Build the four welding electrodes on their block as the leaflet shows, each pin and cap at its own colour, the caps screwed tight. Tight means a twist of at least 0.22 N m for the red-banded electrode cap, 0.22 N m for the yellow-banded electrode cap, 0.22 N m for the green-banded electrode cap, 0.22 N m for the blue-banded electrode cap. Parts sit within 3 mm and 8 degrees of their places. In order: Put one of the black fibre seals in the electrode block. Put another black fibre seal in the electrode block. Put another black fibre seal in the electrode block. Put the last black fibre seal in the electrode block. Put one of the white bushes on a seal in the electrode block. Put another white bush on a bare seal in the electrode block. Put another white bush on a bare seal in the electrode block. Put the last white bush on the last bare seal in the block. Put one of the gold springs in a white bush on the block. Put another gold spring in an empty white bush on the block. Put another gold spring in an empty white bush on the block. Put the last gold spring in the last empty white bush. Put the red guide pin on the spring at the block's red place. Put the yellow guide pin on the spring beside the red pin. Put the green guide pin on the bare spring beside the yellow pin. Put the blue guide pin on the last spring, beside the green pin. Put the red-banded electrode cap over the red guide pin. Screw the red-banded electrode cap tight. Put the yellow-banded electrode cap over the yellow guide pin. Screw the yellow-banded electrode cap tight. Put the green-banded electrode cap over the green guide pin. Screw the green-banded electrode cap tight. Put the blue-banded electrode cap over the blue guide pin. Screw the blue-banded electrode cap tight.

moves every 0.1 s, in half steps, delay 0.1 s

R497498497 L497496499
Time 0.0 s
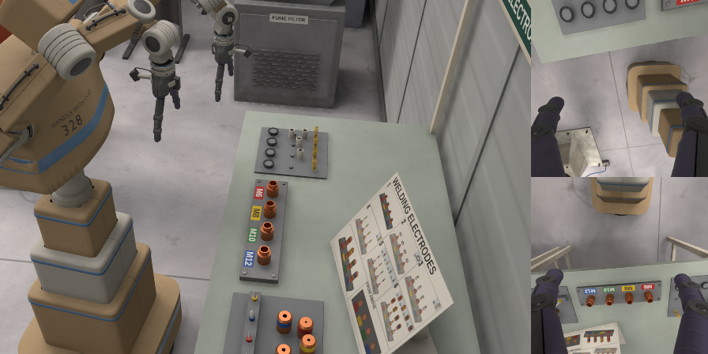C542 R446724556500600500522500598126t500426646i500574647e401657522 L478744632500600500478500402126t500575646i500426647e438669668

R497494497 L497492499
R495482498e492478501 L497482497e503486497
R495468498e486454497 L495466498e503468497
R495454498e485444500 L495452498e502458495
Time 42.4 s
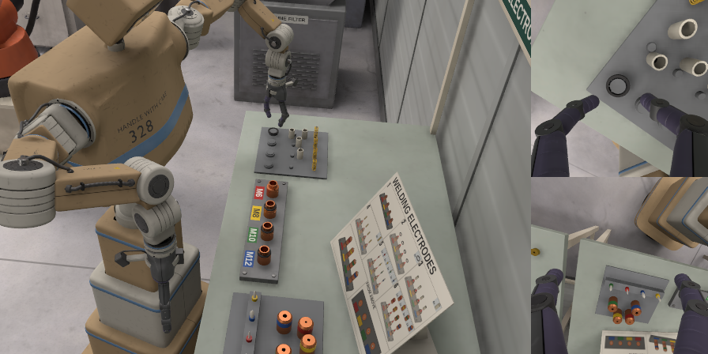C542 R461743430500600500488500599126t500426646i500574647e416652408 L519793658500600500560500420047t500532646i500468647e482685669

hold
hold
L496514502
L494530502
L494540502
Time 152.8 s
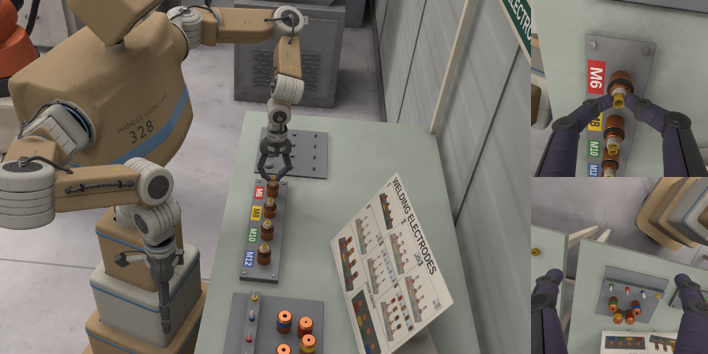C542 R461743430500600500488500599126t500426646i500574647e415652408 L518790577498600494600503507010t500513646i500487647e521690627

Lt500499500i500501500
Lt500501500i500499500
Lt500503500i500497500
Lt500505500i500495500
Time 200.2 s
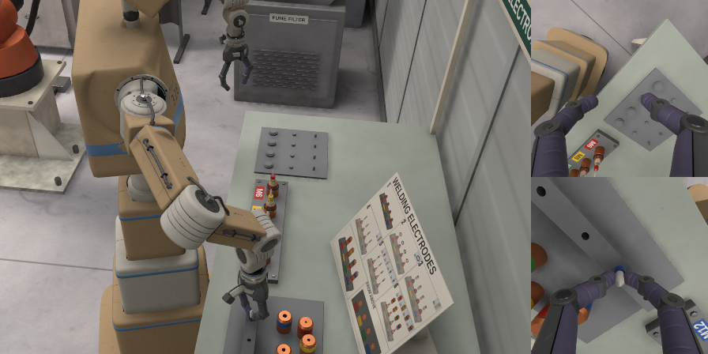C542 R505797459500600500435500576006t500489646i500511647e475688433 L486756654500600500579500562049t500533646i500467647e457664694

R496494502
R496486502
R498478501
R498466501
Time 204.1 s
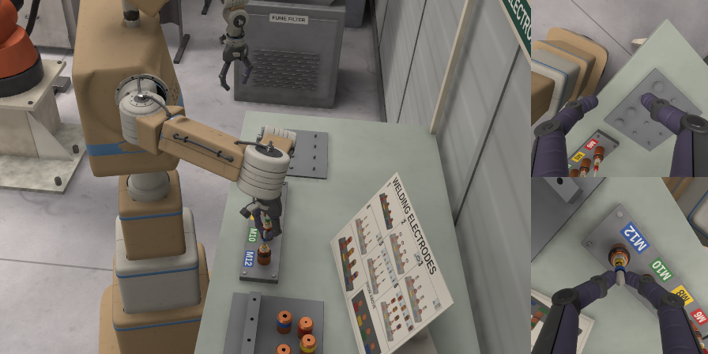C542 R512780510499600500435499576006t500490646i500512647e507686463 L486756654500600500579500562049t500533646i500467647e457664694

R497510499
R497508499
R497508499
R498508501
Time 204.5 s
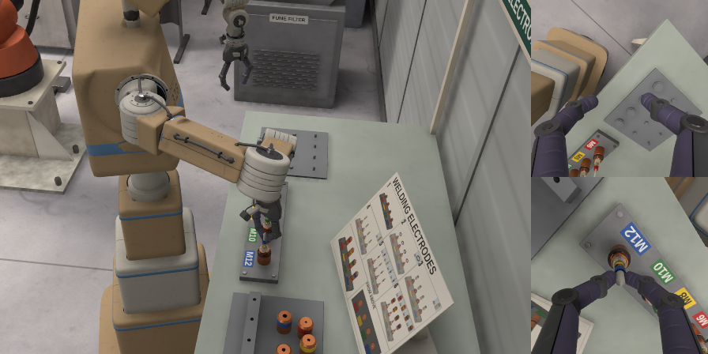C542 R512783510499600500435499576006t500490646i500512647e507687464 L486756654500600500579500562049t500533646i500467647e457664694

R498506501
hold
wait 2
Rt500503499i500495498
Rt500501500i500499500
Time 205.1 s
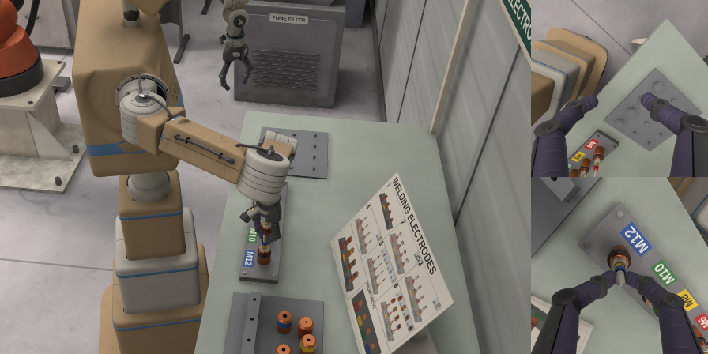C542 R512784510499600500435499576006t500490646i500512647e507688464 L486756654500600500579500562049t500533646i500467647e457664694

Rt500498500i500502500
Rt500496500i500504500
Rt500492499i500507499
hold
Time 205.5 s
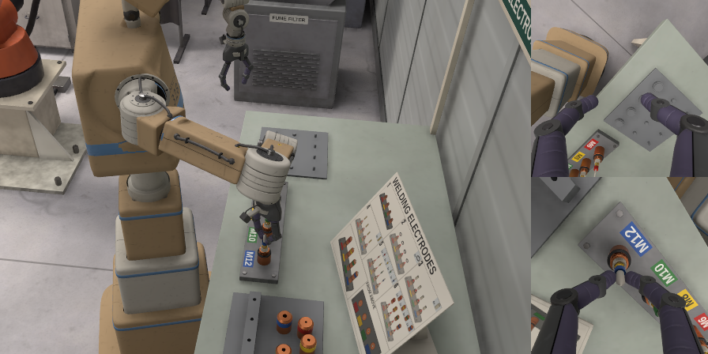C542 R512784510499600500435499576010t500487647i500514647e507688464 L486756654500600500579500562049t500533646i500467647e457664694

Ri500503500
Rt500499500
R497492499e503492507
R497482499
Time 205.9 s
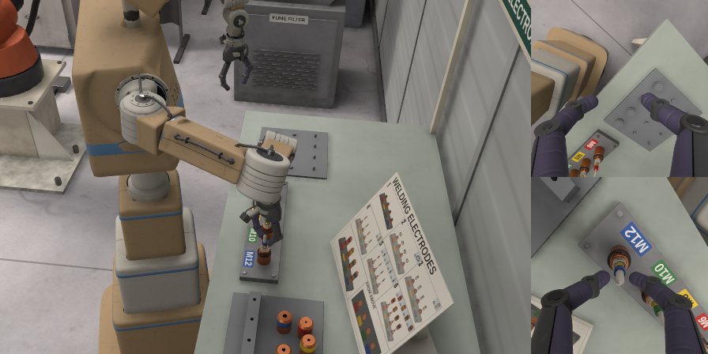C542 R512784510499600500435499576021t500481646i500519647e507688464 L486756654500600500579500562049t500533646i500467647e457664694

R497470499500498500500t500488500i500512499
R497458499498496501500t500484500i500516499
R501454493498486501500
R507460482500474500500i500508500
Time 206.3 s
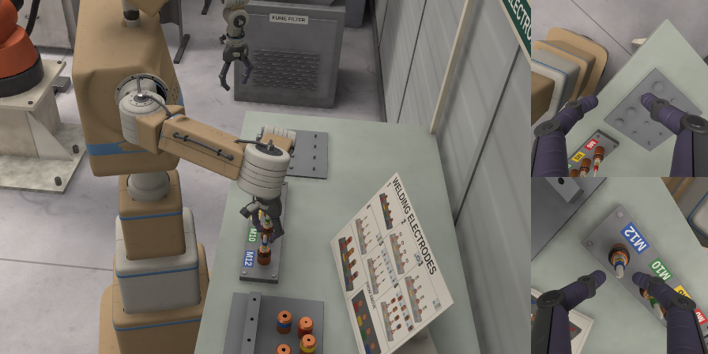C542 R512780510499600500434499575030t500476646i500523647e507684463 L486756654500600500579500562049t500533646i500467647e457664694

R513472468500466500500
R517488458500462500500
R517500454500462500500
R519506453500462500500
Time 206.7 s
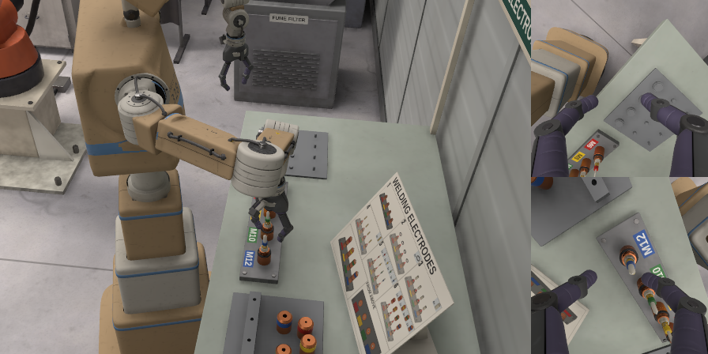C542 R515773504499600500418499557052t500465646i500534646e503680458 L486756654500600500579500562049t500533646i500467647e457664694

R520508455499462498500
R518510455499464498500
R518510455500462500500
R518510455500462500500e487496486
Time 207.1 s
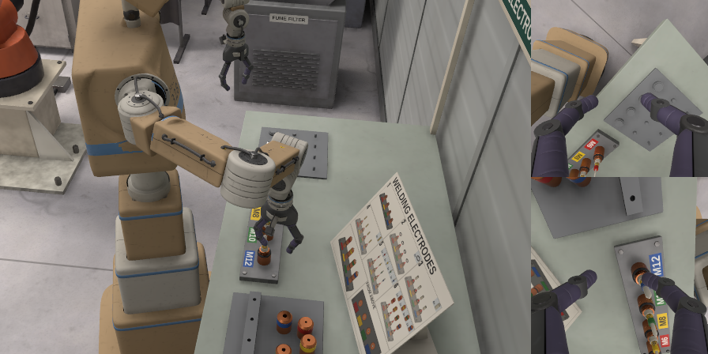C542 R520775494500600500405500532052t500465646i500534646e499681452 L486756654500600500579500562049t500533646i500467647e457664694

R518510455499462498500
R518510455499462498500
R516508456499464498500
R518510455499462498500
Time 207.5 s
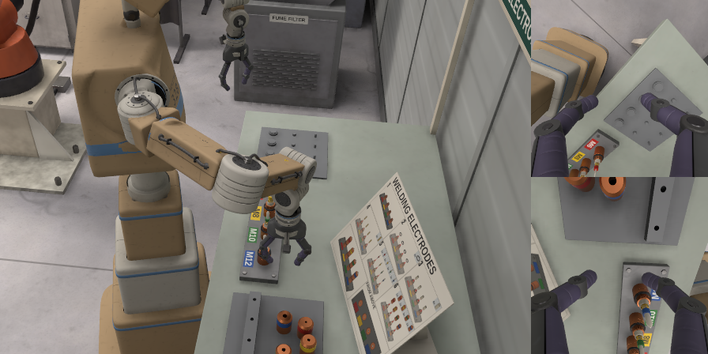C542 R524778484499600500400499504052t500465646i500534647e495681448 L486756654500600500579500562049t500533646i500467647e457664694

R519510457500462500500
R519508457500464500500
R518510455499462498500
R517510454499462498500
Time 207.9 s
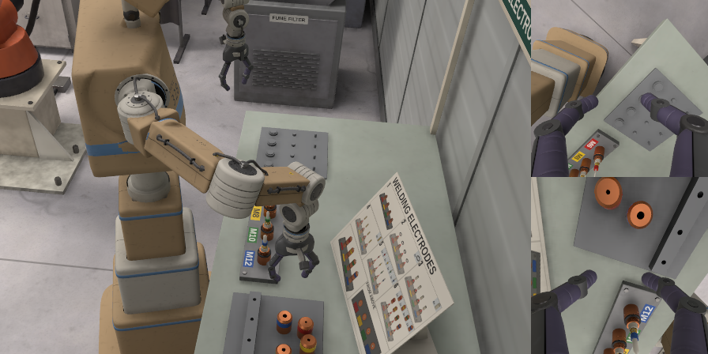C542 R529780474499600500403499476052t500465646i500534647e493681446 L486756654500600500579500562049t500533646i500467647e457664694

R517508458499464498500
R518510455499462498500
R517510458500462500500
R517510458500464500500
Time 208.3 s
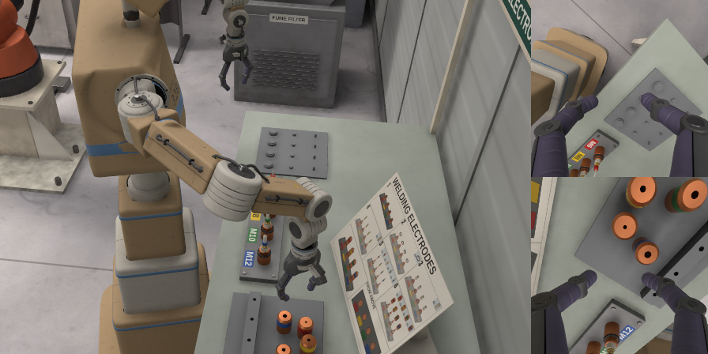C542 R533783464500600500414500450052t500465646i500534647e493682445 L486756654500600500579500562049t500533646i500467647e457664694

R516510461499466498500
R513510468499472498500
R508508477499482498500
R504506485499492498500e506514504
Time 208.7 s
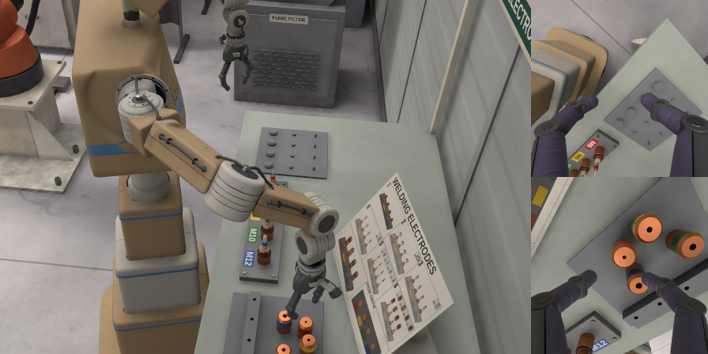C542 R537786456500600500428500430052t500465646i500534647e494683446 L486756654500600500579500562049t500533646i500467647e457664694

R501504493e505518502
R499502498
R498500501
hold
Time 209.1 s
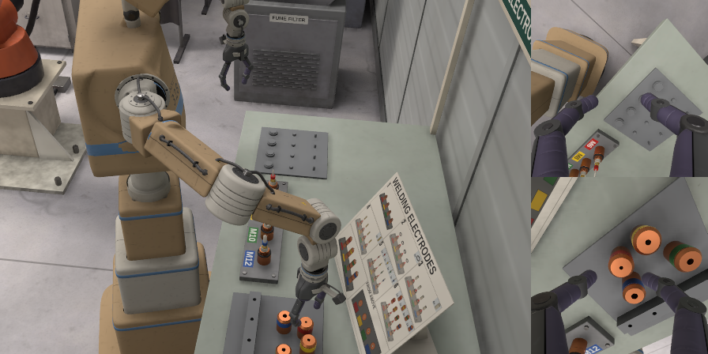C542 R538788454500600500431500428052t500465646i500534647e494686446 L486756654500600500579500562049t500533646i500467647e457664694

hold
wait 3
R497496503
hold
hold
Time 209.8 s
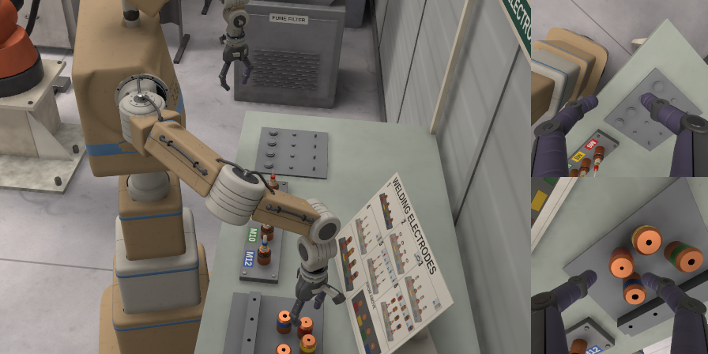C542 R538788454500600500431500428052t500465646i500534647e494686446 L486756654500600500579500562049t500533646i500467647e457664694

hold
R496510500
R495524498
R495534498
R496534500500500500500
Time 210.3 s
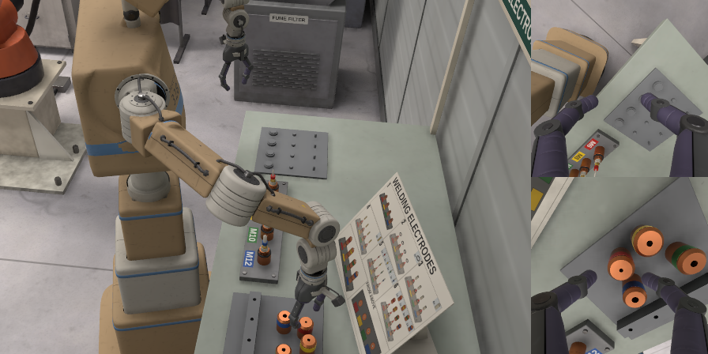C542 R538791454500600500431500428052t500465646i500534647e494687447 L486756654500600500579500562049t500533646i500467647e457664694

R496526502
R496516502t500506500i500494500
R498508501t500503500i500498500
R498504501t500509498i500487497
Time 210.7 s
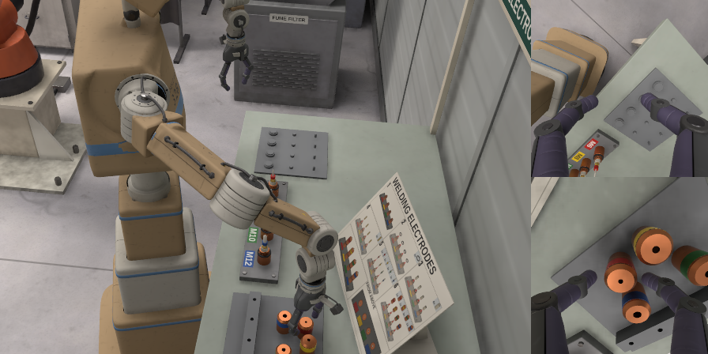C542 R537798453500600500431500428051t500466646i500533647e496691449 L486756654500600500579500562049t500533646i500467647e457664694

Rt500504500i500496500
Rt500504500i500496500
Rt500503501i500503501
Rt500504501
Rt500505499i500492498
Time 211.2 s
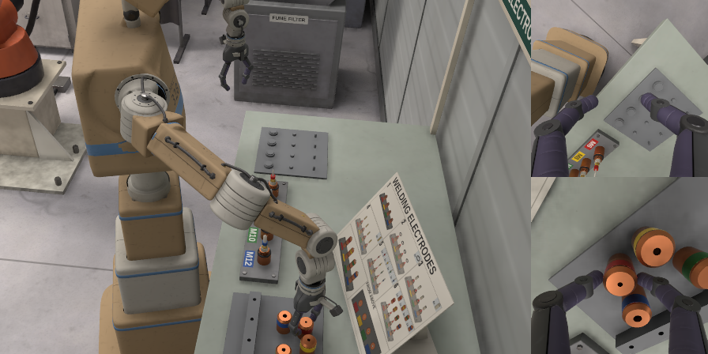C542 R538799453500600500431500428037t500474646i500527646e496692449 L486756654500600500579500562049t500533646i500467647e457664694

Rt500516494i500473491
Rt500526488i500459481
Rt500527487i500460480
R496492502t500526489i500463483
R496478502500496500500t500524490i500465484
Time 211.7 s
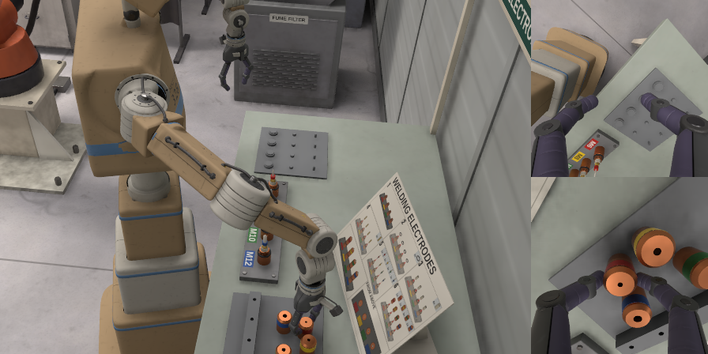C542 R538799453500600500431500428030t500477645i500524646e496692449 L486756654500600500579500562049t500533646i500467647e457664694

R498458501500490500500t500522491i500466485
R496434506500478500500i500467486
R495416519500468500500t500521492i500468487
R491426545500464500500t500520492i500469487
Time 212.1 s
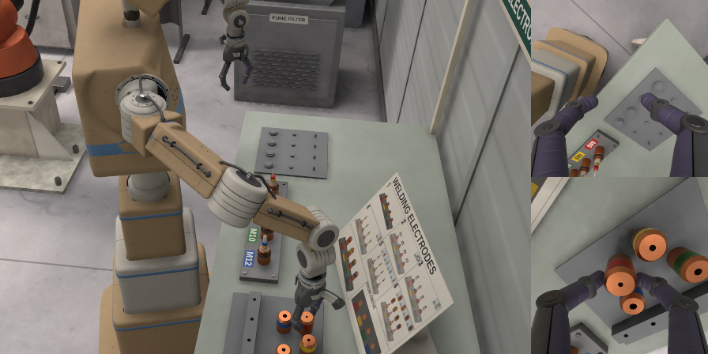C542 R537791454500600500437500422031t500477645i500524646e494687447 L486756654500600500579500562049t500533646i500467647e457664694

R487448571500462500500
R485468587500462500500
R483478592501462502500i500470488
R483482592501464502500
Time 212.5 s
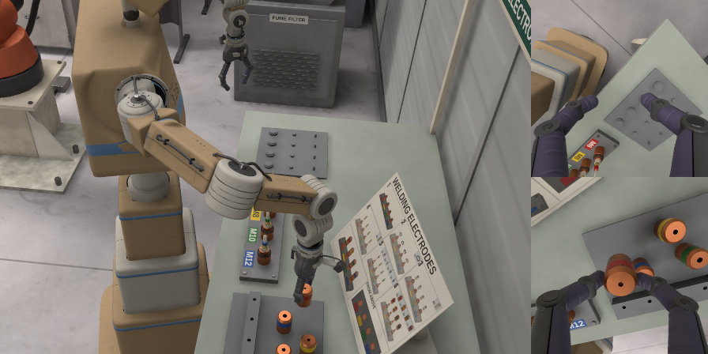C542 R535780467501600500462500408031t500477645i500524646e494681446 L486756654500600500579500562049t500533646i500467647e457664694

R483480592500462500500
R483482592500462500500
R483482592501462502500
R483482592501464502500e539484555
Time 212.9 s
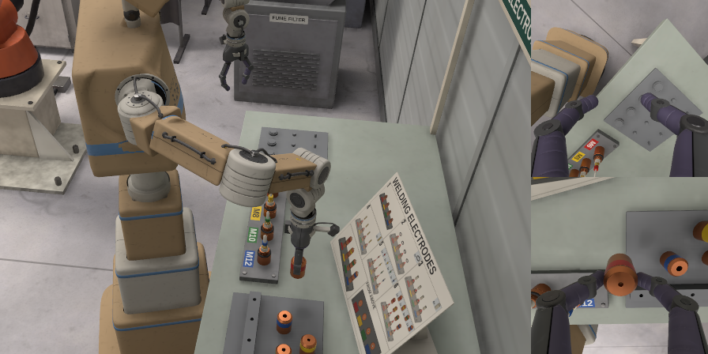C542 R532777487501600500489500401031t500477645i500524646e500679453 L486756654500600500579500562049t500533646i500467647e457664694

R483482592500464500500t500519493
R483482592500462500500
R482482590503462501500
R483482588503464501500
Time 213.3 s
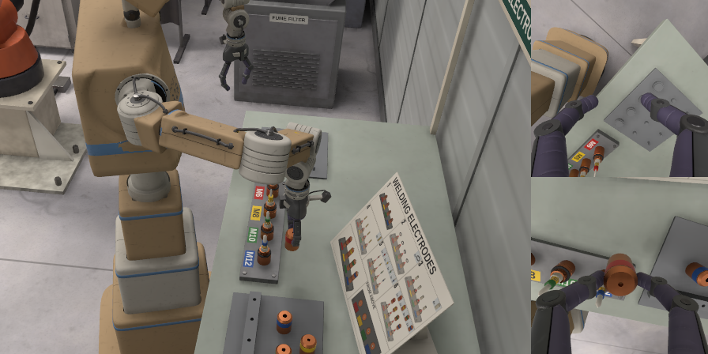C542 R529774507500600499517499402031t500477645i500524646e508677466 L486756654500600500579500562049t500533646i500467647e457664694

R482482590500464500500
R482482590500462500500
R484482590502462499500t500519493i500471488
R484480590502462499500
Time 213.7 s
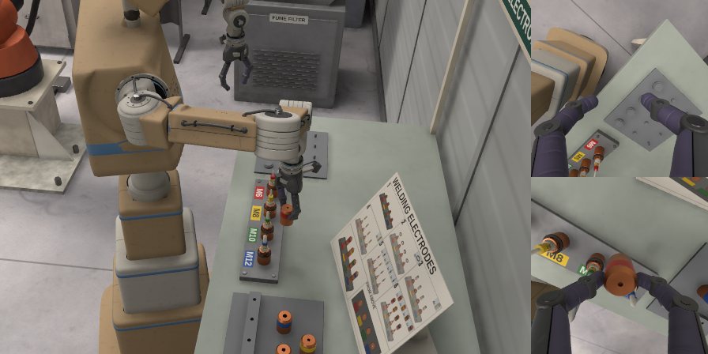C542 R526771524500600500540500409031t500477645i500524646e513675481 L486756654500600500579500562049t500533646i500467647e457664694

R484482590500464500500t500518493
R483482588500464500500i500472489
R483482588502464499500
R484482590502462499500
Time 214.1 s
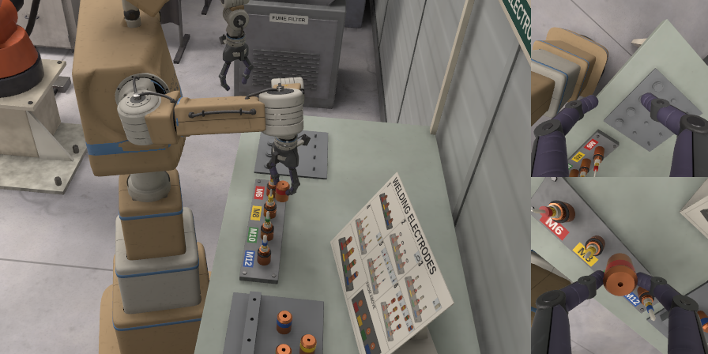C542 R523768546500600500567500426031t500477645i500524646e515673499 L486757655500600500579500562049t500533646i500467647e457664694

R483484588500462500500
R483486588500462500500
R484494585502464499500
R488520568502464499500
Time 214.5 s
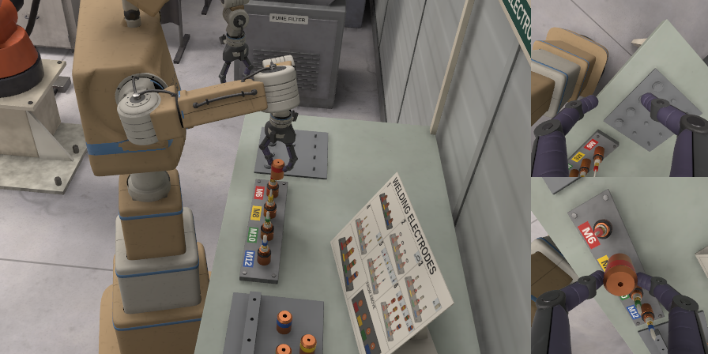C542 R519765566500600499585500448031t500477645i500524646e512672518 L486757655500600500579500562049t500533646i500467647e457664694

R491548545502464499500
R494558522502470499500
R497554503502478499500
R498540494
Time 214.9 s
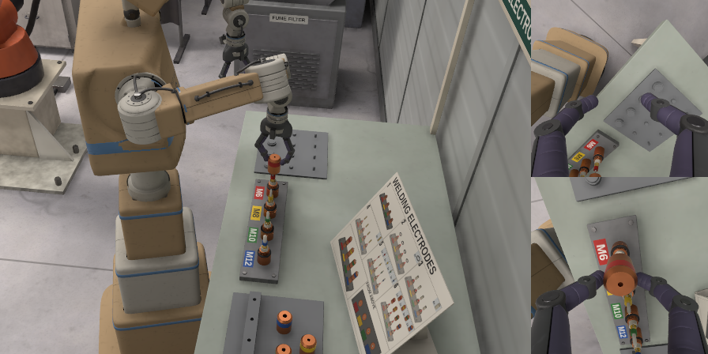C542 R518772578499600500595500469031t500477645i500524646e508677531 L486757655500600500579500562049t500533646i500467647e457664693

R498526494
R498514496
R499506498
R498500496
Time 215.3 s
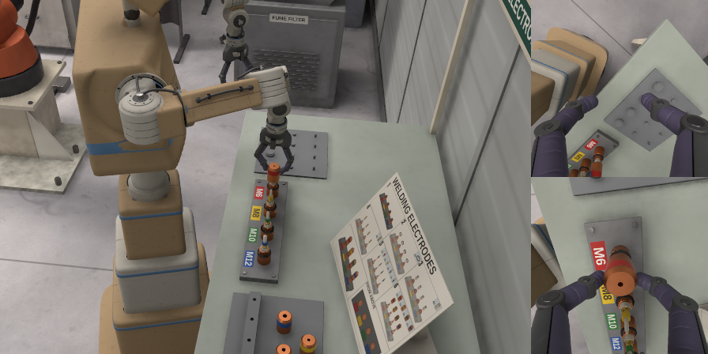C542 R518781578499600500597501476031t500477645i500524646e508682532 L486756655500600500579500562049t500533646i500467647e457664694

hold
hold
hold
hold
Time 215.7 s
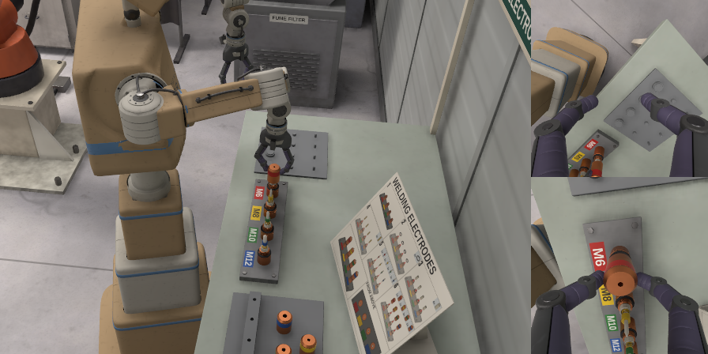C542 R518782578500600500597500476031t500477645i500524646e508682532 L486757655500600500579500562049t500533646i500467647e457664694

hold
hold
R497498493
Ri500471488
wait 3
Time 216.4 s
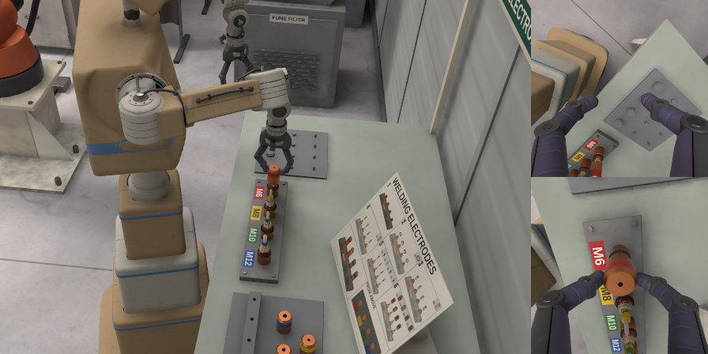C542 R518782577500600500597500476031t500477645i500524646e508683532 L486757655500600500579500562049t500533646i500467647e457664694

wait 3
R498498496
R498502496
R497504497
R497504497
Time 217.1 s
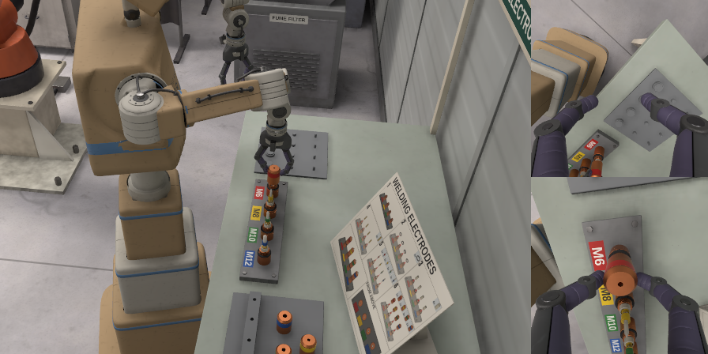C542 R518782577500600500597500476031t500477645i500524646e508683532 L486757655500600500579500562049t500533646i500467647e457664694

R498504496
R499504498
R497506499
R497504497
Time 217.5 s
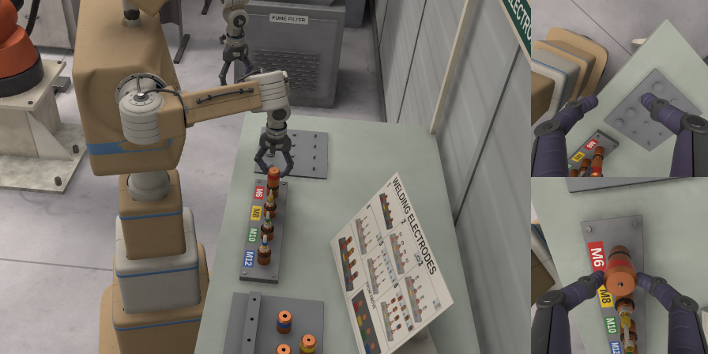C542 R518785577500600500597500476031t500477645i500524646e508684532 L486757655500600500579500562049t500533646i500467647e457664694

R498502496
R498500496
hold
R499496498t500519493i500470487
hold
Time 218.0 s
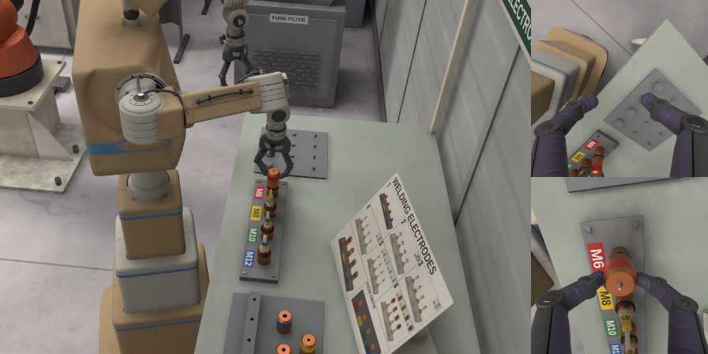C542 R517786577500600500597500476031t500477645i500524646e507685532 L486757655500600500579500562049t500533646i500467647e457664694

hold
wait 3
R497496499500544500500t500517494i500473489
R497496499500590500500t500514495i500476491
R497496499500606500500t500512496i500479492
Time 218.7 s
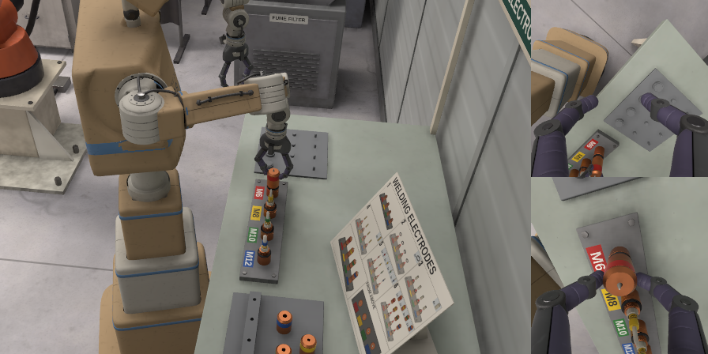C542 R518786577500600500589500455031t500477645i500524646e507686532 L486757655500600500579500562049t500533646i500467647e457664694

R497496499500608500500t500511497i500481493
R497496499500608500500t500510497i500482494
R497496499499608498500
R497498499499608498500i500483494
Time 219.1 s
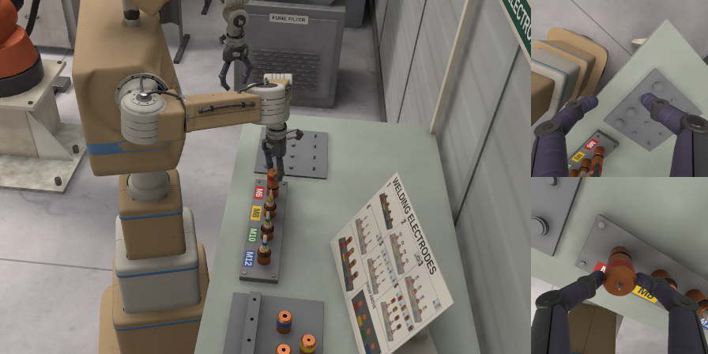C542 R518786577499600500528500404032t500476646i500524646e508691530 L486757655500600500579500562049t500533646i500467647e457664694

R497498497502608499500i500483495
R497496497502608499500i500484495e500512500
R497496497500610500500e498500505
R497496497500608500500e499494507
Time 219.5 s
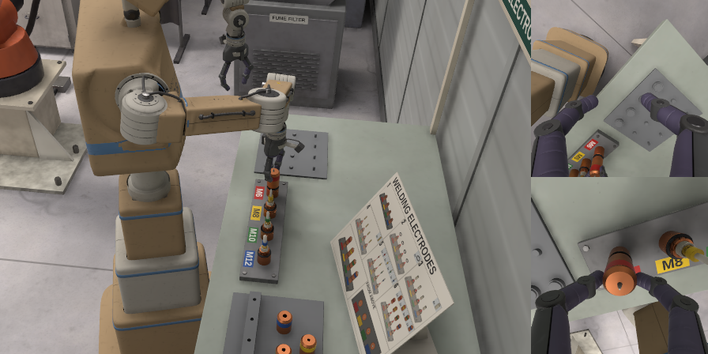C542 R518786577500600500459500409032t500476646i500524646e508695529 L486757655500600500579500562049t500533646i500467647e457664694

R497498497500608500500
R497498497500608500500e497500503
R497496497500608500500e498496505
R497496497500610500500e498500505
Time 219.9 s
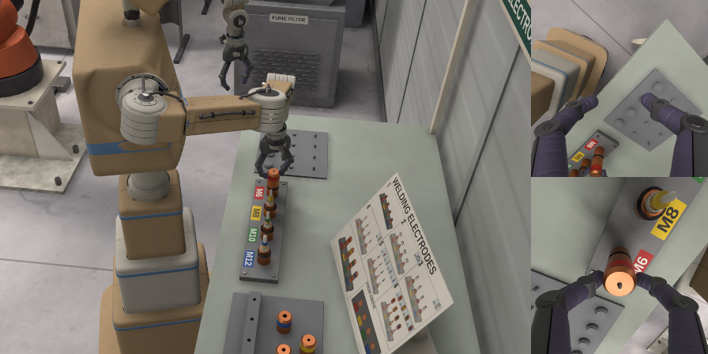C542 R518786577500600500403500477032t500476646i500524646e508695529 L486757655500600500579500562049t500533646i500467647e457664694

R497498497500608500500e497502503
R497498497500608500500e496500502
R497496497500608500500e497500503
R497496497500610500500e497500503
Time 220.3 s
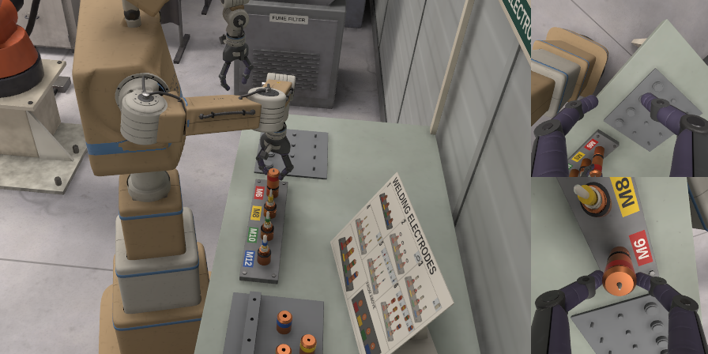C542 R518786577500600500411500546032t500476646i500524646e507695530 L486756655500600500579500562049t500533646i500467647e457664694

R497498497502610499500t500510498e501498506
R497498497502610499500
R497496497500610500500e497502503
R497498497500608500500t500510497i500486495e497496508
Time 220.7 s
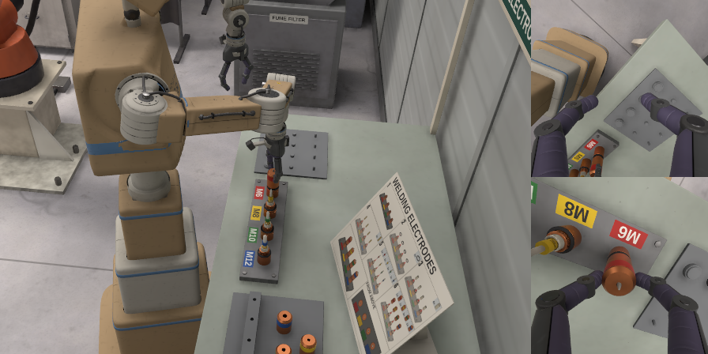C542 R518786577500600500483500599032t500475646i500523646e507696529 L486757655500600500579500562049t500533646i500467647e457664694

R497498497500608500500t500508497i500487496e498500505
R497498497502610499500t500507498i500489497e500502504
R497498497502610499500e500500504
R497496497502608499500t500509497i500488496
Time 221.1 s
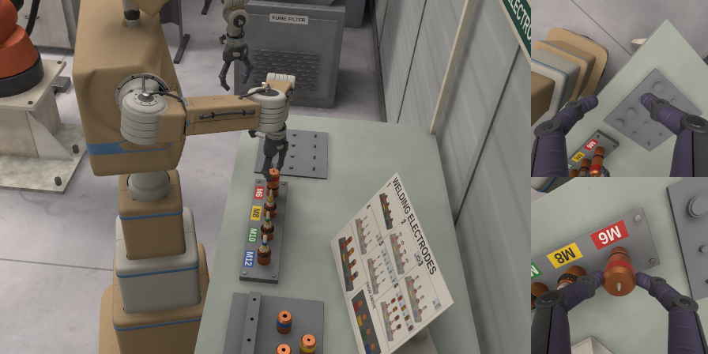C542 R518786577500600500561500579032t500475646i500524646e507695530 L486756655500600500579500562049t500533646i500467647e457664694

R497498497500592500500t500507498i500490497
R497500497500516500500t500502499i500496499
R497498497500434500500t500498500i500501500e501482506
R497498497500396500500t500496500i500503500
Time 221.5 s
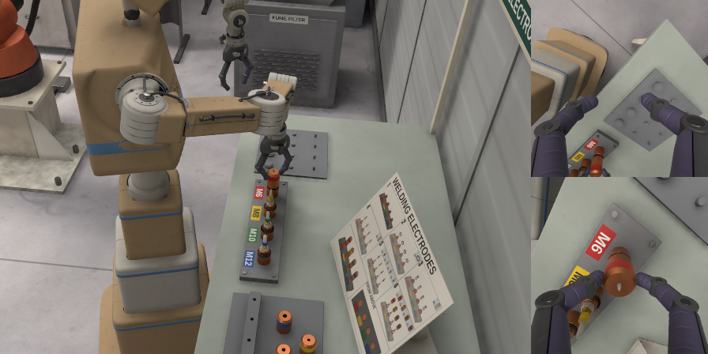C542 R518786577500600499584500555033t500475646i500525646e507697530 L486757655500600500579500562049t500533646i500467647e457664694

R498498496500390500500t500495500i500504500
R498496496501390502500
R498496496501392502500
R498498496500390500500e497472512
